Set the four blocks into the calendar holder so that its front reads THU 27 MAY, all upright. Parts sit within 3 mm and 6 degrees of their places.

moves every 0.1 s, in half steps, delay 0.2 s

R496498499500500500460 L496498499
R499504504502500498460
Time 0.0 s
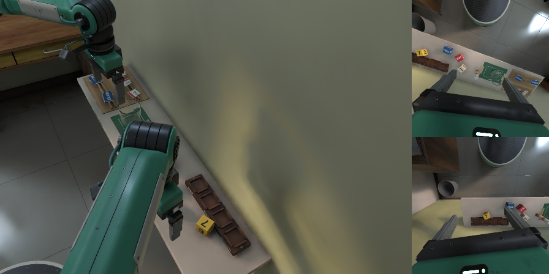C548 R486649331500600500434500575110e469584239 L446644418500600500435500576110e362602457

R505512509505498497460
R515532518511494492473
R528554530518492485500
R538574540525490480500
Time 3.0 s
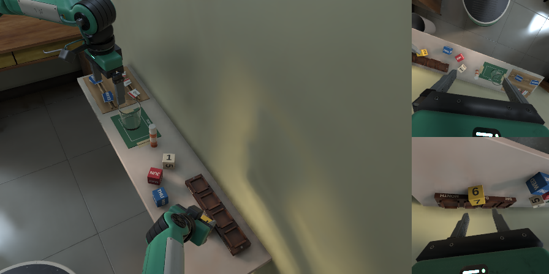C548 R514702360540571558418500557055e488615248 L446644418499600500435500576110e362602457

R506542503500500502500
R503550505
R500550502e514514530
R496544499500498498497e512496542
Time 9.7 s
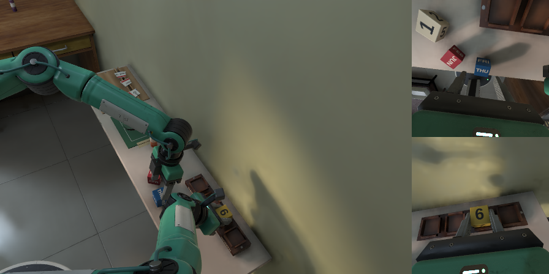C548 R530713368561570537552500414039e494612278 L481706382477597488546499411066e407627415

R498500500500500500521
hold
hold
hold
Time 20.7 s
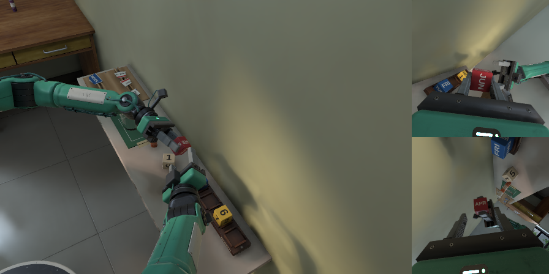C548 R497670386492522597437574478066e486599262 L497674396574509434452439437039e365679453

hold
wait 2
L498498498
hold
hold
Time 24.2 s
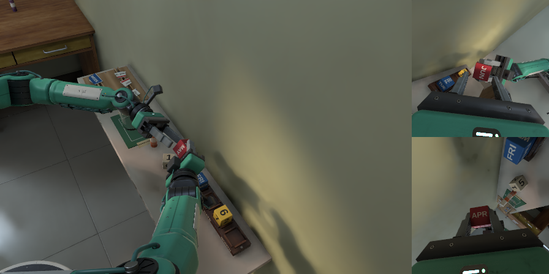C548 R499673397499528596448582476039e489600273 L492674401574511434453437438056e361678456

R536502459477504454500e479458503 L485528518496490552500
R535508459475502454500e477452517 L492532513495486560510
R535512459472500455500e473446532 L496534514495482562500
R536514459470500455500e469444546 L496534514497478562500
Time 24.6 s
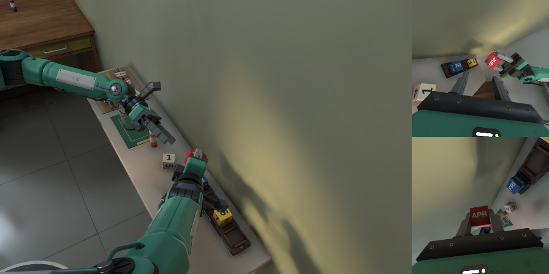C548 R507674388514541590477590463039e485592269 L488679405571532438480424438056e358662464

R537516457470498457500e470450554 L494534513499474561500
R537520457468496457500e479464545 L494532511501470559500
R537524457466496458500e492486525 L494532513504468557500
R537530455465496460500e502502514 L494534513504464555500
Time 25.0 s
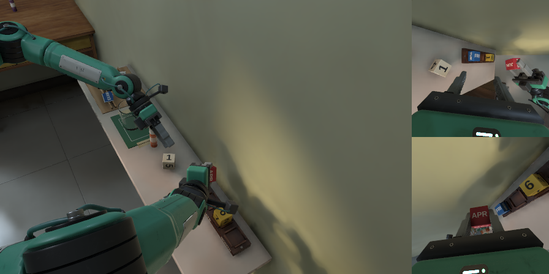C548 R516678379529553580507582444039e478580277 L487687408559562448527424441066e365639463

R537534455463494462500e508512511 L496534512506462553500
R537538457461494464500e512516514 L494532511510458552500
R535542457461492466500e514520516 L494532513513456548500
R535546457458490467500e517524521 L494532515516456545500
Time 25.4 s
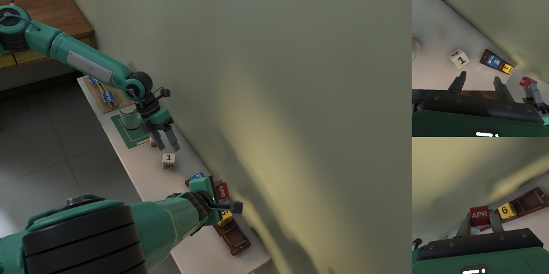C548 R525685370543562566530559425039e477578279 L487695411540584464569447452066e376622454

R537550457456490469500e519528523 L494534515516454543500
R535552459457490473500e520532525 L494532513518454539500
R530552460461490476500e522536526 L492532511521458535500e556524436
R523544467469492479500e521536521 L493528509518466527500e543544458
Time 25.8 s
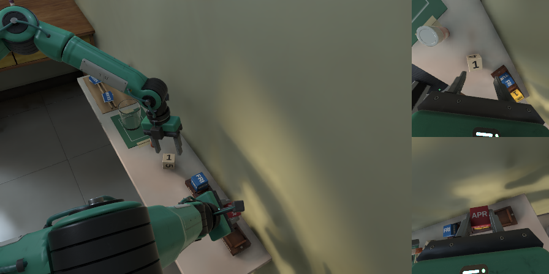C548 R533697360554568549546525415039e480583282 L486703414517597485595479476066e389615440

R515534480478496487500e520534513 L493526507511476518500e528546474
R505522491487498494500e516528504 L495516505507486509500e519530481
R501510496e510518498 L496508501504494503500
R498502498
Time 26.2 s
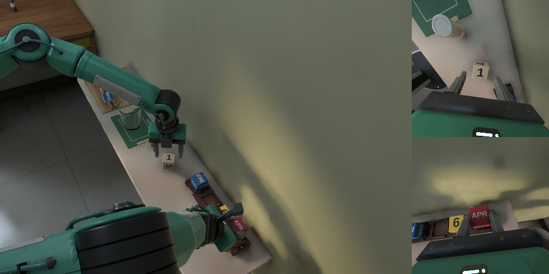C548 R538706355560570538552501415039e484590285 L486709416501600498600499498066e397620430

L496500499
hold
hold
hold
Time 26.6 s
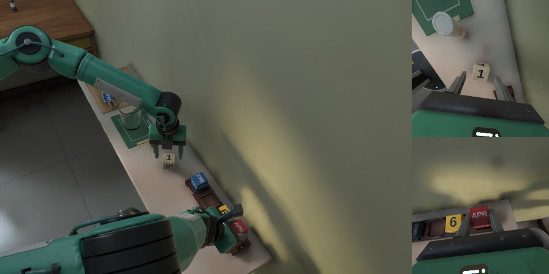C548 R539707354560570537552500415039e486592284 L485710416500600499600500499066e398621429

hold
R494510499e511520496
R494520499e518536487
R498520500502500498500
R498514500
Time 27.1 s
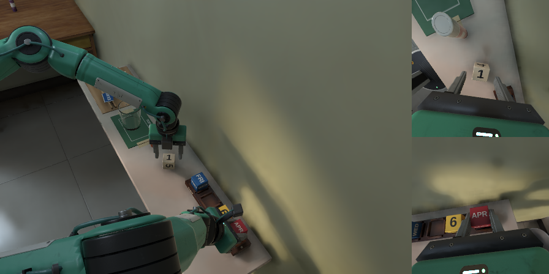C548 R538709354560571537552500415039e486593283 L485710416500600499600500499066e398621429

R496510499e509524493
R496508501e509524491
R496506499e509522491
R498504500e507518493
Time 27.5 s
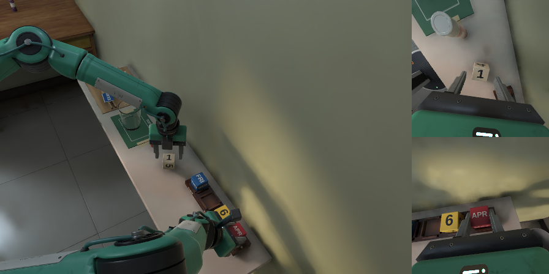C548 R538713354561570538552501415039e489599280 L485710416500600499600500499066e398621429

Re505514497
hold
hold
R498502500498500500512
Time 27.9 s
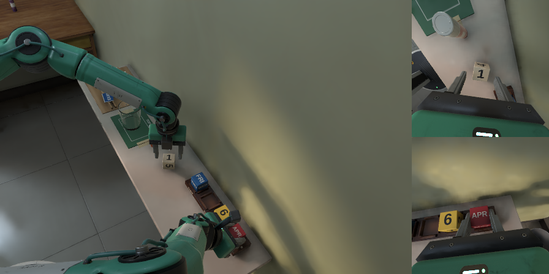C548 R538714354561570538552501415039e490602277 L485710416500600499600500499066e398622429

hold
hold
hold
R498498502
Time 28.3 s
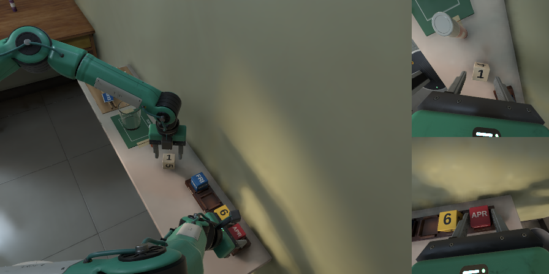C548 R538714354561570538552500415051e490602278 L485710416500600499600500499066e398622429

R496492499 L498496500496500501500
R494484499 L498494500488500500500
R488466496e494486483 L496492499476500500500
R485450494e491482468 L496492499468500499500
R487446494e486474474 L496496497474500500500
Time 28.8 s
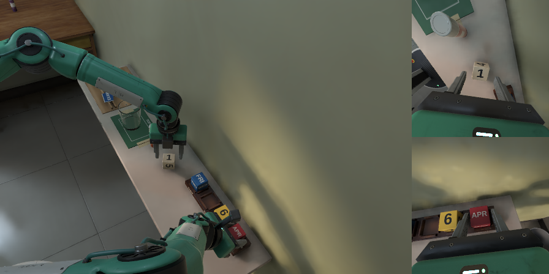C548 R538713354561570538552500415051e490601278 L486710416500600495600500499066e398623430

R489450494e487478480 L496502499482500499500
R494464497e492488485 L498502498490500500500
R496480499e497498491 L498502498
R498490500
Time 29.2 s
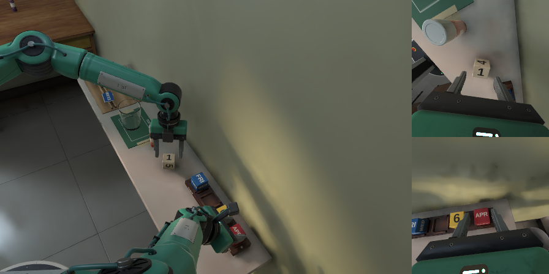C548 R536704353561570538553500415051e487595270 L486709416499597477600500499066e396629435

hold
hold
hold
hold
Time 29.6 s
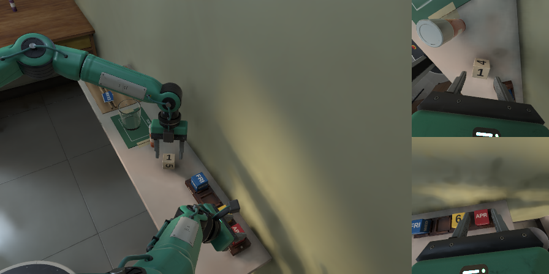C548 R536700352561570538552500415051e486595268 L486710415499597474600501499066e396630434

hold
L496498501
hold
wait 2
L496512499498500498500
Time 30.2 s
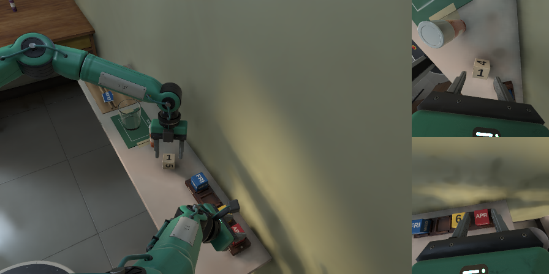C548 R536700352561570538552500415051e486595268 L486710416499597474600501499066e396630435

L496526499
L496540501
L496542499500500498486
L496532499
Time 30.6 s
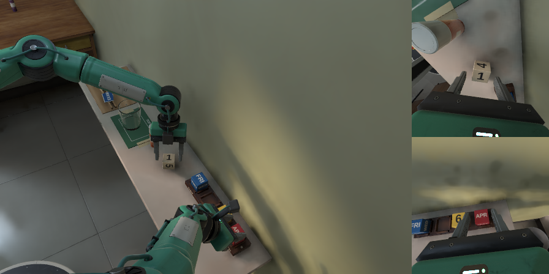C548 R536700352561570538552500415051e486595268 L486714416500596473600500499066e396632435

L496516499500500500460
L496504499500500500460
L496500499500500500490
L496500499500500500490
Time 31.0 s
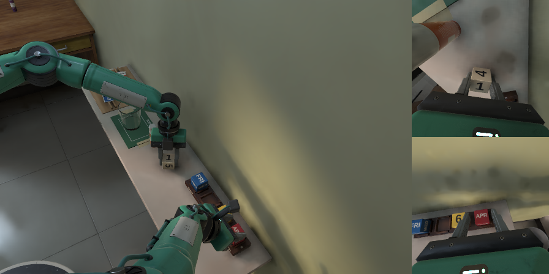C548 R536700352561570538552500415051e486595268 L485720416500596473600500499039e396636435

L496498499500500500490
L496492499
L496482497
L496466489500496498500
L496456475500488498500
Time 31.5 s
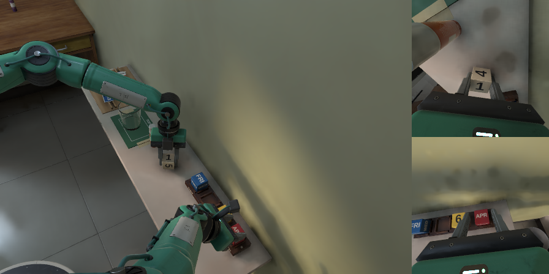C548 R536700352561570538552500415051e486595268 L485719416500596473600500499039e396636435

L491466452500476500500
L489480426500464500500
L488494407500454500500
L489502399500450500500
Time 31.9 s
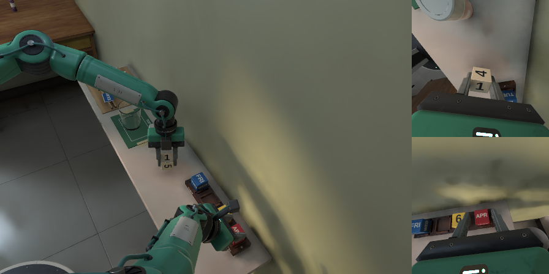C548 R536700352561570538552500415051e486595268 L484712408504597474599499512039e395629436

L488508405498452500500
L488510419496458499500
L490512444498472500500
L495512469498484500500
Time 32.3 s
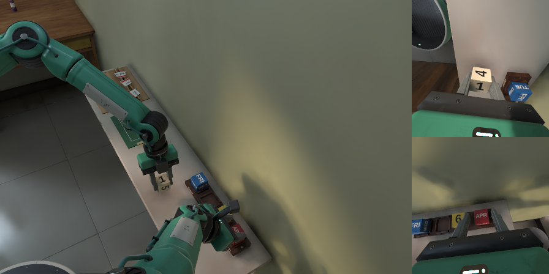C548 R536700352561570538552500415051e486595268 L482714387513597477588499547039e397619431

L496508487
L496504497
L498500500500500500500
L498498500
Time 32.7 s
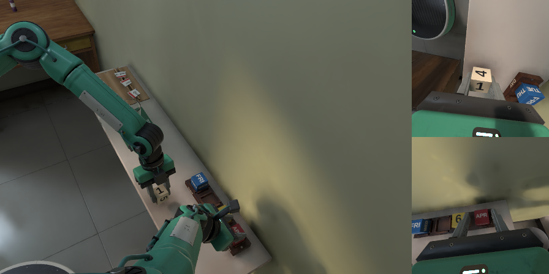C548 R536700352561570538552500415051e486595268 L482716381515596477583500556039e399617427

hold
hold
L496498501
L496500501500498500500
L498508502
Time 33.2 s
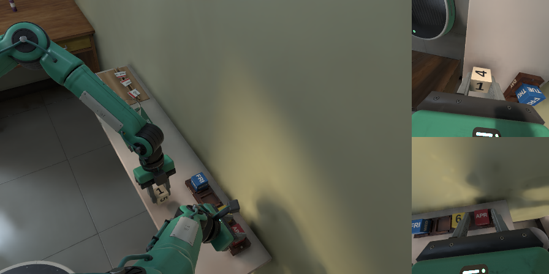C548 R536700352561570538552500415051e486595268 L482717381515596478583500556039e399617426

L498516500
L498516500
L498510500
L496504499
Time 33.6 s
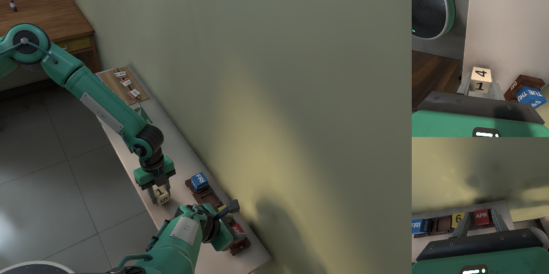C548 R536700352561570538552500415051e486595268 L482718381515596478582500557039e399619426

hold
L496502499
hold
L496502499500500500516
hold
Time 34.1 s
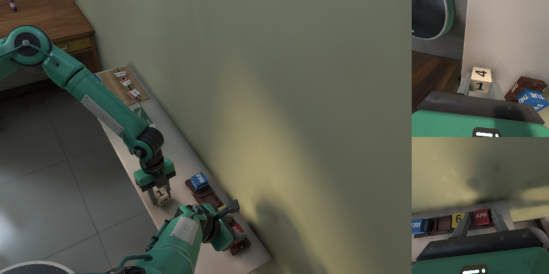C548 R536700352561570538552500415051e486595268 L482720381515596478582500557039e400619426

hold
hold
L496496499
L496490501
L498480502
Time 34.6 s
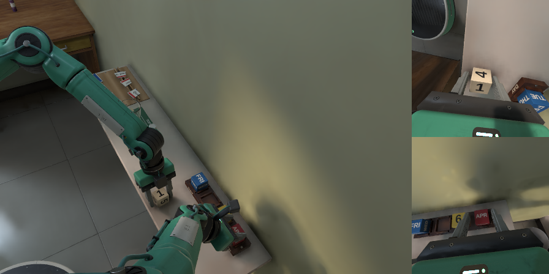C548 R536700352561570538552500415051e486595268 L482721381515596478582500557055e400620426

L495464503496500497500
L495452503491500493500
L496452501478502485500
L496462499465502479511
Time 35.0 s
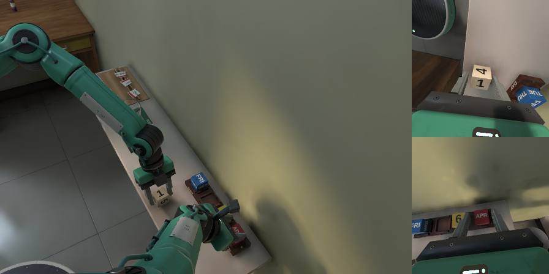C548 R536700352561570538552500415051e486595268 L481717381515596477582500557055e398617427

L498478500457500473500
L500488498456500471500
L498496500465500477500
L498502500478500485500
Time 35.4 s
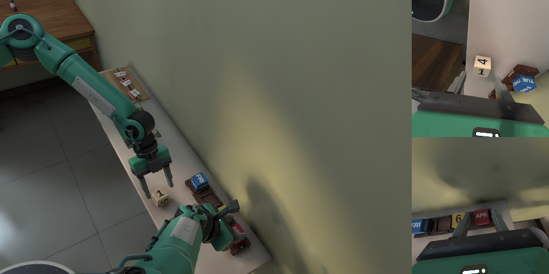C548 R536700352561570538552500415051e486595268 L481708381529585456583501556066e389622442

L498502498489502492500
L498502498
L496500499498500498500
hold
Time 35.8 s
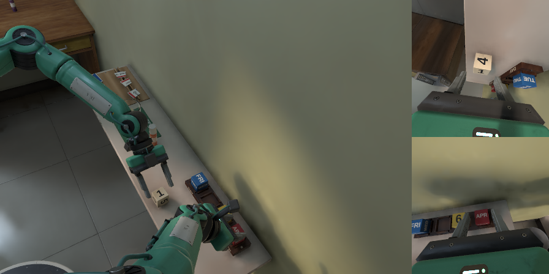C548 R536700352561570538552500415051e486595268 L482709381539571441583501555066e382636451

hold
L498498500
L498500500
L498512500
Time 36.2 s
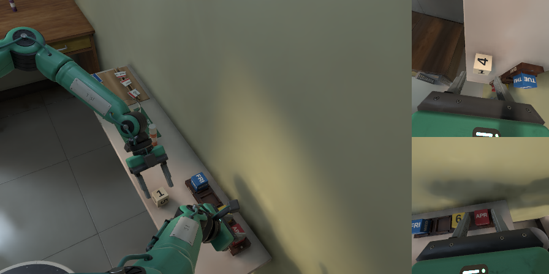C548 R536700352561570538552500415051e486595268 L482709381539570441583500555066e381636452

L496526499
L496538497
L498540500500498498486
L498530500
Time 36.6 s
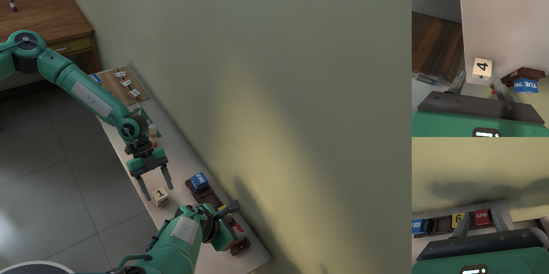C548 R536700352561570538552500415051e486595268 L482712381539570441583501555066e381639451

L496516499500500500460
L496504499500500500460
L496502499500500500490
L496502499500500502490
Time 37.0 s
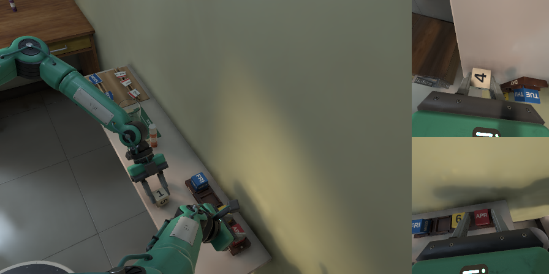C548 R536700352561570538552500415051e486595268 L482718381540570441583500556039e382643451

L496500499500500502490
L496494499
L496482499500502500500
L496462497503506494500
L499448496505510491500
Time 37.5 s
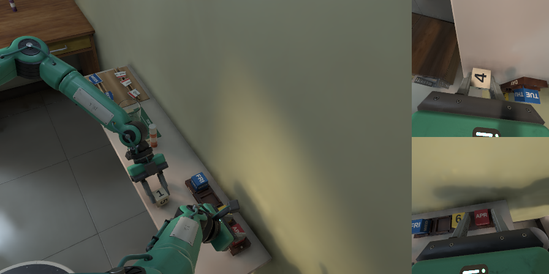C548 R536700352561570538552500415051e486595268 L482718381540570441583501556039e382643451

L501444492513522482500
L502452488518534472500
L504460486523542465500
L506466487524546461500
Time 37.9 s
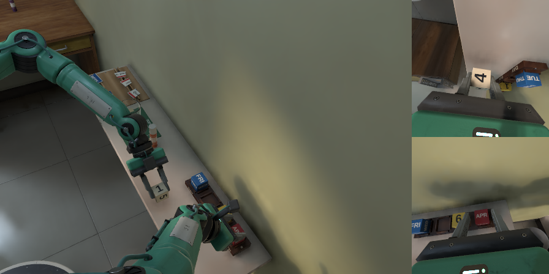C548 R536700352561570538552500415051e486595268 L482709380539570441587491548039e382637451

L508472487526548459500
L510476489526548459500
L512478490526548459500
L514480490526548459500
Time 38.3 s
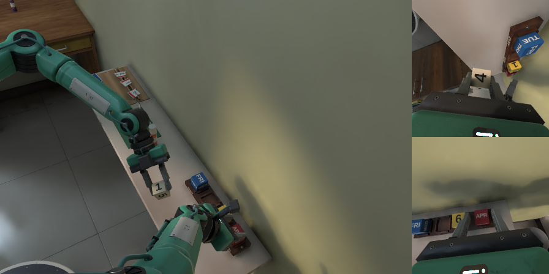C548 R536700352561570538552500415051e486595268 L484702377539570440591460512039e382638451

L518482491526548459500
L519484493526548459500
L521490495526548459500
L523492497526548459500
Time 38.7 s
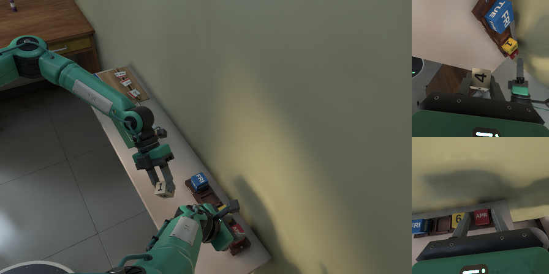C548 R536700352561570538552500415051e486595268 L488698375539570440571436471039e384642449

L525494498526550459500
L527498498527550457500
L531500499524548459500
L532502503524548459500
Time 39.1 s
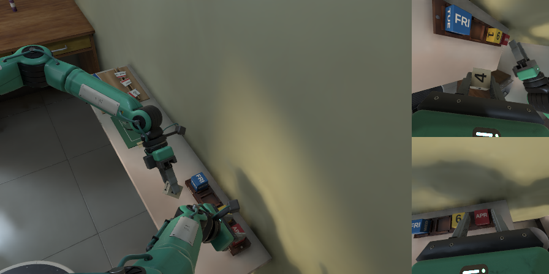C548 R536700352561570538552500415051e486595268 L493696374538570440532429437039e387647445

L534506503527548457500
L536508505527548457500
L538510506527548457500
L540514506527548457500
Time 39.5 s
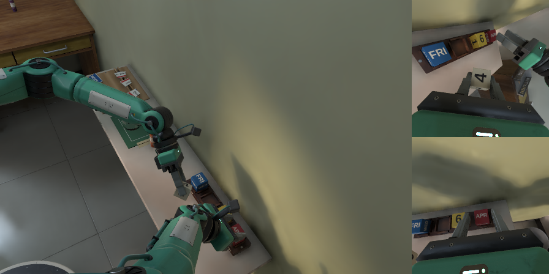C548 R536700352561570538552500415051e486595268 L501697374538570439484440421039e392653439

L544516507527548457500
L545520509524548459500
L543522510524546461500
L539522510521540465500
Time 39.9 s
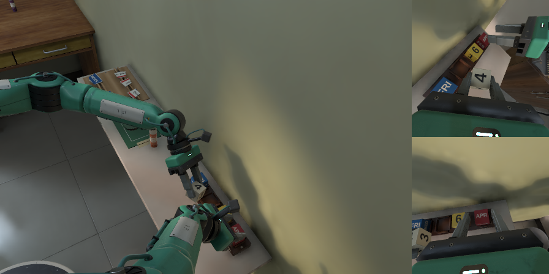C548 R536700352561570538552500415051e486595268 L511701376538570439441468426039e398658429

L527522506516528474500
L514518502511518483500
L504510503
L498504502
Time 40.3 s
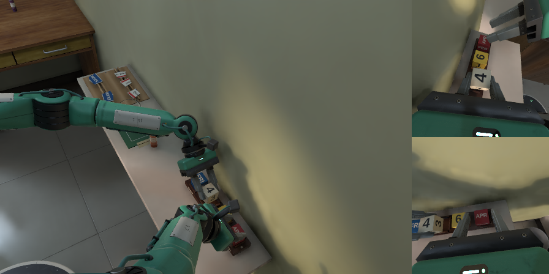C548 R536700352561570538552500415051e486595268 L520706377537569438417495445039e406659413

hold
hold
hold
hold
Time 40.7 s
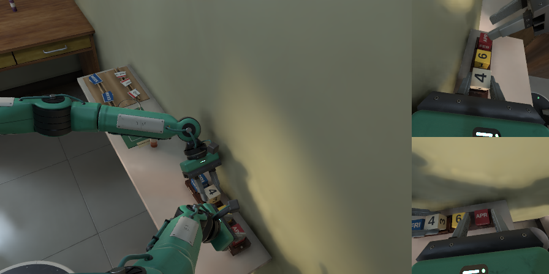C548 R536700352561570538552500415051e486595268 L521708378537570438415499448039e407659409

hold
L490494499
hold
L492496501500502500500
hold
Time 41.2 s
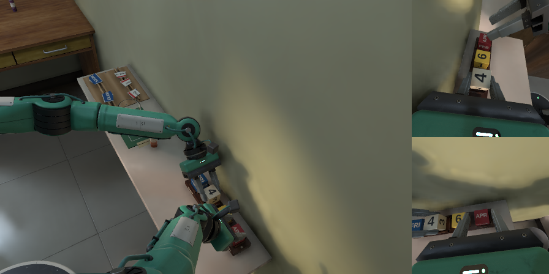C548 R536700352561570538552500415051e486595268 L521708378537570439415499448039e407659410

hold
L496508501502500498500
L495518503
L494518501502500498500
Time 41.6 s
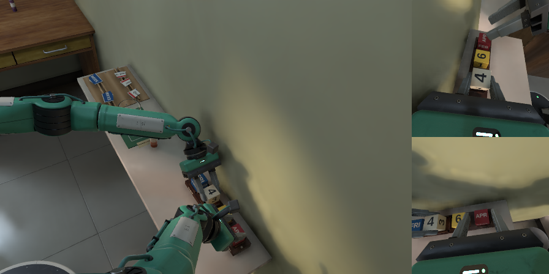C548 R536700352561570538552500415051e486595268 L521708378537570438414499448039e407659409

L494514499
L494510499
L492508499
L492506499
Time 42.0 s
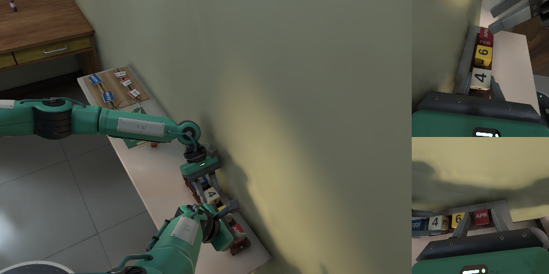C548 R536700352561570538552500415051e486595268 L521713378537570439414501448039e408661407

L494504501
hold
hold
L494504501500500500512
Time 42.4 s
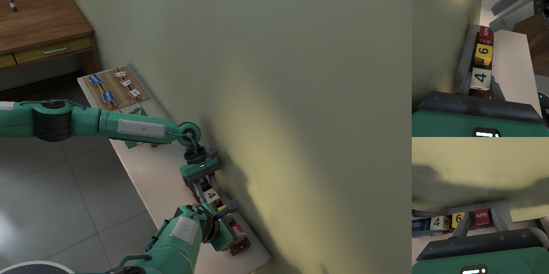C548 R535700352561570538552500415051e486595268 L521714378537570439414501449039e408661405

hold
hold
hold
hold
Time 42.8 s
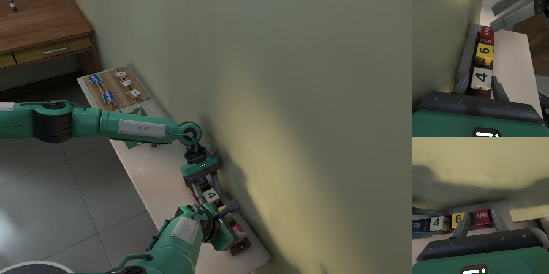C548 R536700352561570538552500415051e486595269 L521714379537570439414500448051e409660404

L490496499
L488486500
L485466506
L481444507
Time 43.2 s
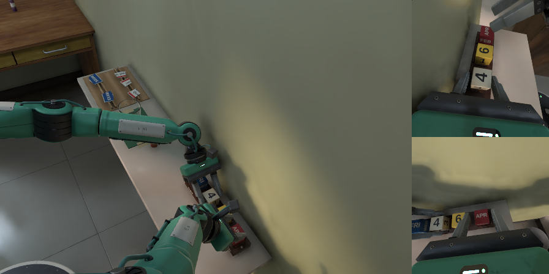C548 R536700352561570538552500415051e486595268 L521714378537570439414500448051e408661405

L473432502
L467426493500500500540
L466434487500500500540
L466446485500500500540
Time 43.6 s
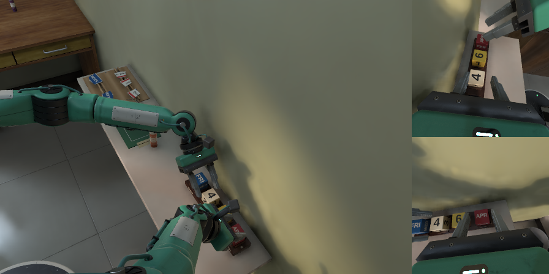C548 R536700352561570538552500415051e486595268 L517702379537571440414501448051e404658418

L475464488500500500521
L487480494
hold
L496496499
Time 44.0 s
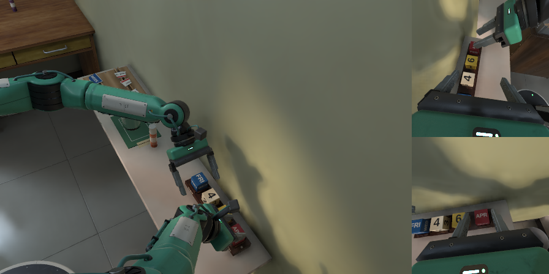C548 R536700352561570538552500415051e486595268 L511692376537571440414501448100e399654428

hold
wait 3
L498498500
hold
L498498500
